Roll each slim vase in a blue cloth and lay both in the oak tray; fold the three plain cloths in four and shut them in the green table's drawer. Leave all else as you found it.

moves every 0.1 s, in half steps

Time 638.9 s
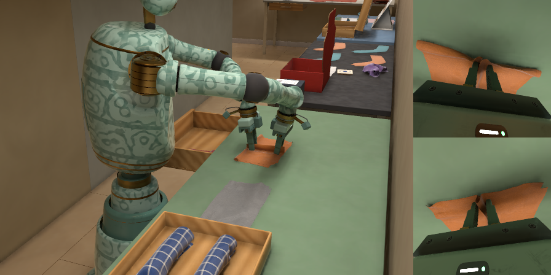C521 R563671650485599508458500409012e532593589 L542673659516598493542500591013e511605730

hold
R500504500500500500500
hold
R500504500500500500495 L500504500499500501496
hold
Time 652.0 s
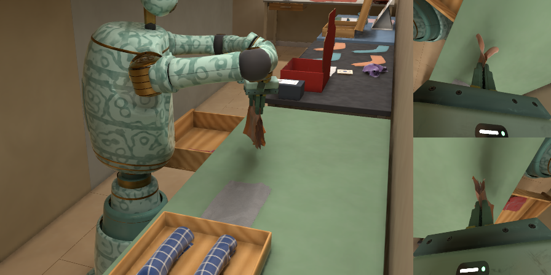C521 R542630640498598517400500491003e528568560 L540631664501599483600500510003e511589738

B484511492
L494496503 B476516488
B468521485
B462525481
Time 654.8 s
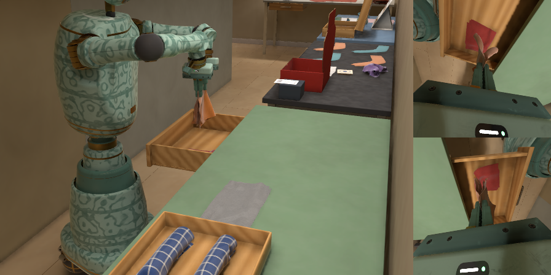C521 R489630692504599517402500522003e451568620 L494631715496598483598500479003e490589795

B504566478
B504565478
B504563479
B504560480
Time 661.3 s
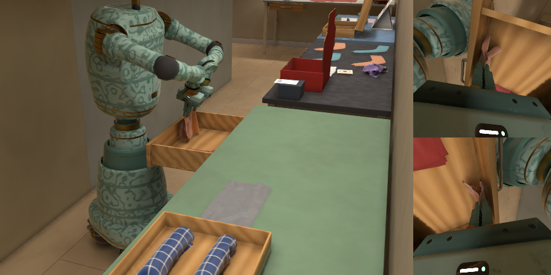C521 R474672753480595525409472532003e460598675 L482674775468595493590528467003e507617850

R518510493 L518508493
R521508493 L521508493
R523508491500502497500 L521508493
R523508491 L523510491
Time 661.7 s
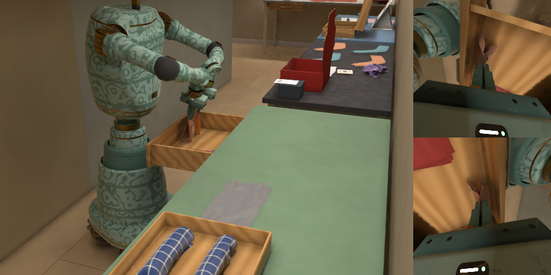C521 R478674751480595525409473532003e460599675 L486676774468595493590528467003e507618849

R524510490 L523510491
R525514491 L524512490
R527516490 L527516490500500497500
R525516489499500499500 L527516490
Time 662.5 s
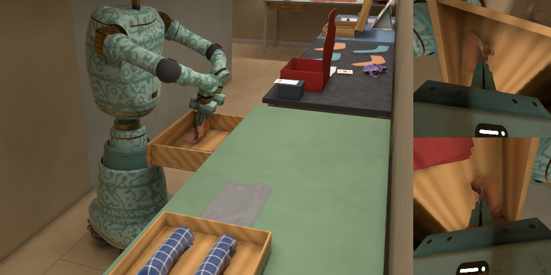C521 R489680748481595525409474533003e461601678 L497682770470595492591526467003e507620845

R501500499
L500500500
L500500500
R500500500
hold
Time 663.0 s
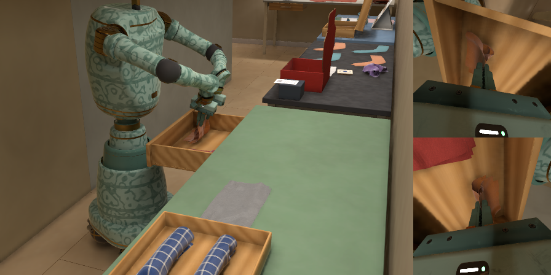C521 R489681747482595525409474533003e461601678 L497682770470595492591526467003e506620845

R503502500 L503502500
R510508496500500497500 L510508496500500497500
R516514493 L516514493
R520518491500500497500 L520518491499500499500
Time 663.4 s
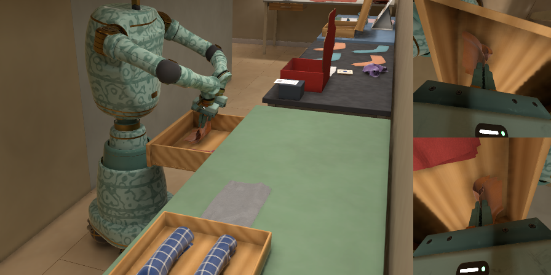C521 R492683746483595525409475533003e461602679 L500684769471595492591525467003e506620843

R524520493499500496500 L523520491497500497500
R525522491 L524522493499500496500
R524522490497500497500 L523522491499498496500
R523522491499500496500 L521520490499498496500
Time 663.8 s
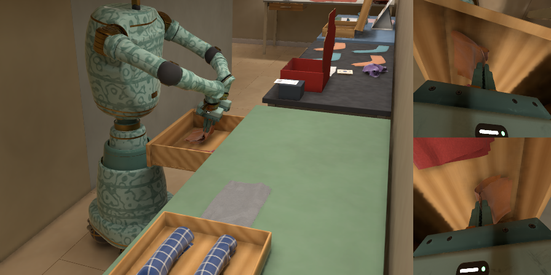C521 R497688745485596524408477533003e462605682 L505689767473596491592523468003e505622841

R521522493499500496500 L521520490499500496500
R518520493499500496500 L521520493499500496500
R518520493497500494500 L520520494497500494500
R518520493497500494500 L518520493497500494500
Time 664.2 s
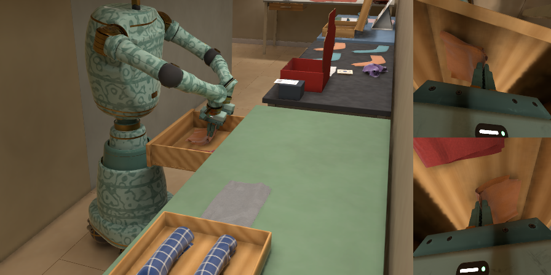C521 R501693743488597523408481533003e462607684 L509694766476597490592519467003e504624839

R518520493499500493500 L518520493499500493500
R518518493499500493500 L518518493497500492500
R518516493497500492500 L518516493497500492500
R518514493496500490500 L518514493496500490500
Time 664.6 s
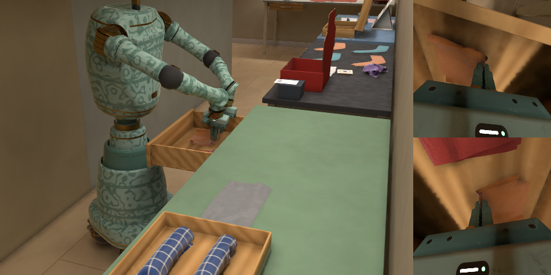C521 R505697741493598521407486533003e462609686 L514698764481598488593514467003e503626837

R517512494496500487500 L516512493496500490500
R516510496496500490500 L514510494496500490500
R511506497499500493500 L511506494497500492500
R504502499499500496500
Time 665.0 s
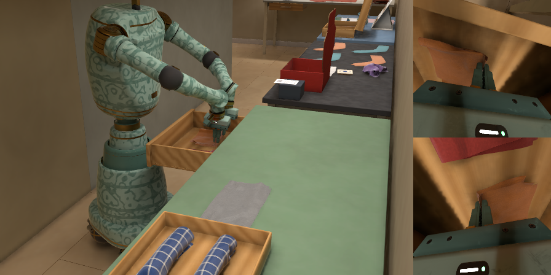C521 R508699740499598519406493533003e462610686 L516700763488598486594507467003e503627837

hold
hold
hold
R499500501499500499515 L501500501500500497515
R500498500496500499518 L501500501500500494518
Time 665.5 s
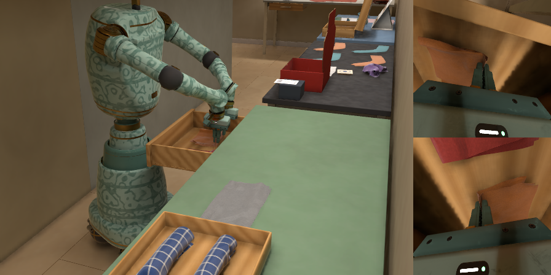C521 R508699740500598518406494534003e462610686 L516700763488598486594506467013e502627837

R504496499494500492500 L506498500499500490500
R511494497494500486500 L510496496496500484500
R517492494491500480500 L516492493493500479500
R518488493491500477503e504482493 L518488493493500479504
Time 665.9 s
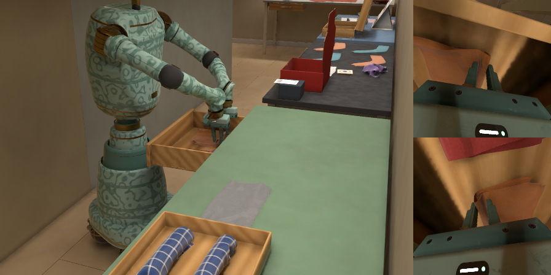C521 R511698740509599513406504534021e462609686 L519699762499599484594495466021e502627839

R513482496496500484500 L513482496494500486500
R504476499499500493505 L504478499496500493504
R500466500500500500500 L499466501500500500500
R496458501501500504504 L497458503503500503505
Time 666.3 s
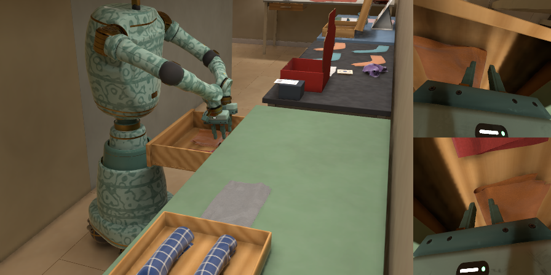C521 R512694739517598511407512533029e463605684 L520695762506598481594488467029e503626841

R496456501501500504500 L496456501501500504500
R497464500501500504500 L496464501501500504500
R499478501 L499478501
hold
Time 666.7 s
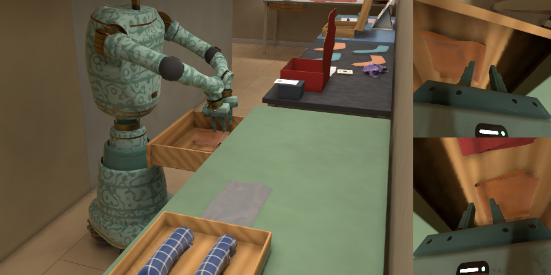C521 R512685739514598512406509534033e463600682 L520687762503598482594491467034e505622841

hold
hold
R492480500499500501503 L493480501501500501500
R483462500500500503504 L487462501500500503503
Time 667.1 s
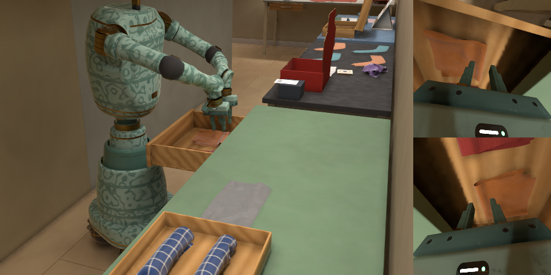C521 R511683739513598512406508533037e463599681 L519684762502598483594492467035e506622842

R477450500501500504500 L484450504501500504500
R475444503501500504500 L480444506
R475440500503500506500 L477440506503500506500
R477440497503500506504 L477442506503500506505
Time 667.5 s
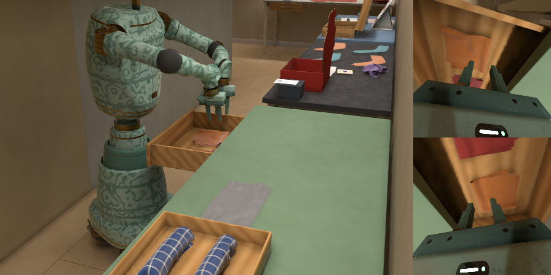C521 R506671739510599513406505534041e462592677 L515672763499599484594495467042e509616843

R484450493501498507500 L479450504503498506500
R490458490500494506503e496468487 L477458503503494506500
R496464484500488503500e494468489 L477462500501488504500
R500468477501480501503 L477466497500480503505
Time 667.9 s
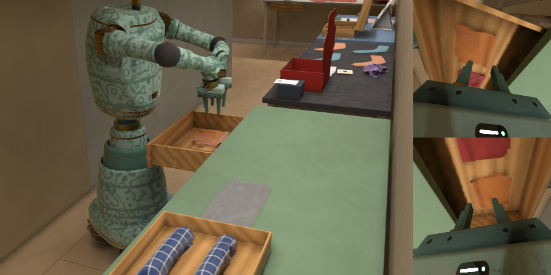C521 R504662737506599514404502527047e461585673 L511663763498599484596498473047e511610843

R504468473501474501500 L476468493501474501500
R507472467499468501503 L476470490501470501503
R511474466499464501500 L476472487499466501500
R511476466500464500503 L475476486499462501503e507488482
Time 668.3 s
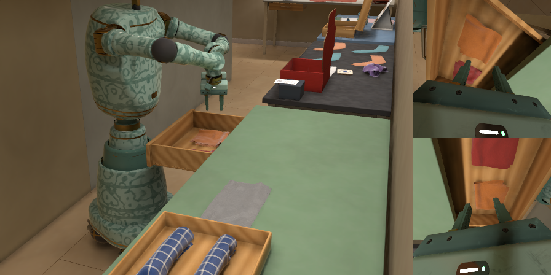C521 R506656730501599515400501503053e458580671 L505657761501599484600499497053e513606841

R511478469500462500500 L475478486501462501500e507486476
R513484473499462501503 L474480483501462501503
R514486480499464501500 L477484483500464503500
R514490486499466501500 L477490483500466503500
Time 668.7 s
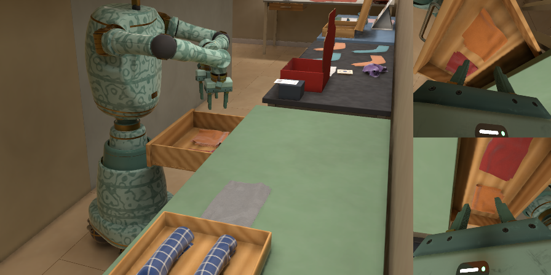C521 R509653725496599515403500476056e458577671 L501653757504599485597500524056e515602835

R516494490500466500500 L479492482500466500500
R517496491499464499504 L477494477500464500505
R518496493499464499500 L477494475500464500500
R518494493499464499503 L476494473501464501500
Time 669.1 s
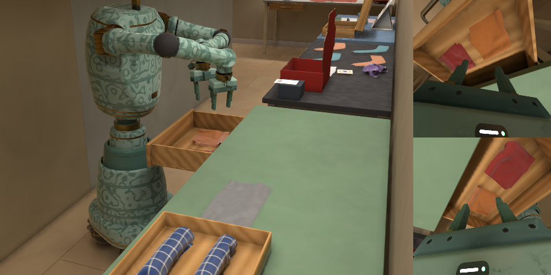C521 R513652723493599513412500452063e461576674 L496652752508599487587500549061e515599828

R518496490499462499500 L476494470501462501500
R518496490500462500500 L477496469500462500504
R518496493500462500500 L477496469500464500500
R517496494499464499504 L477496469500464500500e490490453
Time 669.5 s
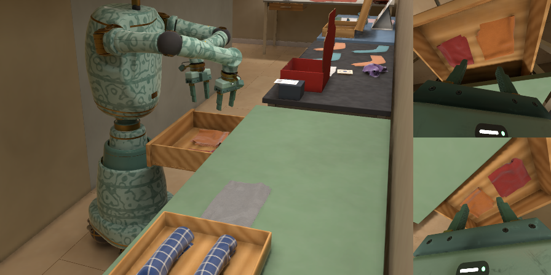C521 R517651721489599511429500429067e463576678 L491651745511599490571500571065e514594817

R516498493499466499500 L477496469500466500500
R514498491499468499500 L477496472500468500505
R514498494499470499500 L480498475499470501500
R514496494499474499505 L483498477499474501500
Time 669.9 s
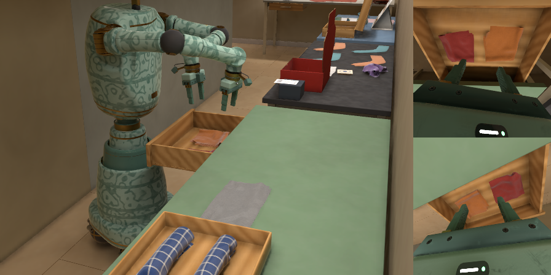C521 R520651720488599508448500415072e466575682 L487651739512599492552500585070e512592808

R510498496500478500500 L487498482500480500500
R507498496500484500500 L489496486500484500500
R504498499499492499500 L491498492500490500500
L497498497500496500503
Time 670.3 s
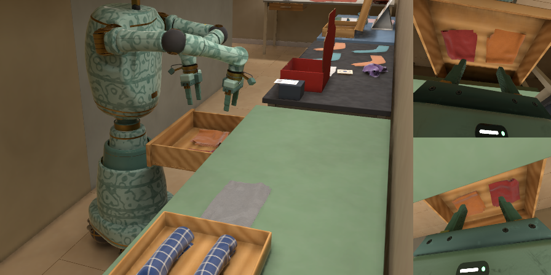C521 R521651719488599506456500410072e467575684 L485651736513599494543500590070e510590803

hold
R500500500500500500500
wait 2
L499500501
R497498500
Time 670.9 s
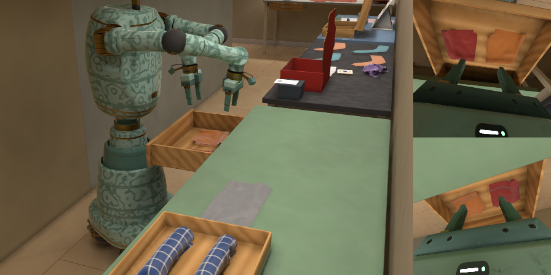C521 R521651719488599506456500410072e467575684 L485651736513599494543500590073e510590803

hold
hold
hold
B500496500
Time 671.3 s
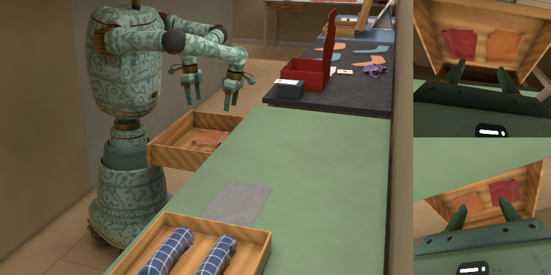C521 R521651719488599506456500410072e467575683 L485651736513599494543500590073e510590803

B500490501
B501483501
B501476501
B501469502
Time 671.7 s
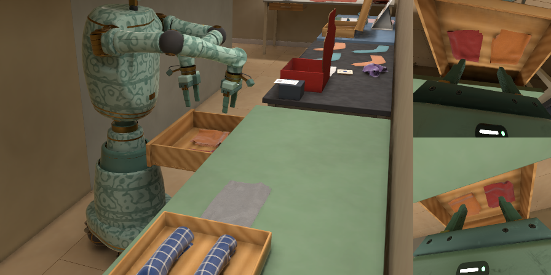C521 R519651711488599506457500410072e465575677 L483651729513599494543500590073e508590797

B501462503
B502457503
B502451503
B502448503
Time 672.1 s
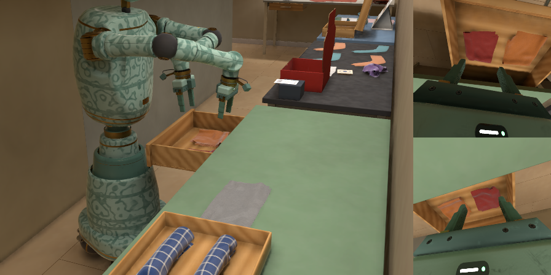C521 R514651694488599506457500410072e460575661 L478651711513599494542500591073e503590781

B502443504
B502441504
B502438504
B502436504
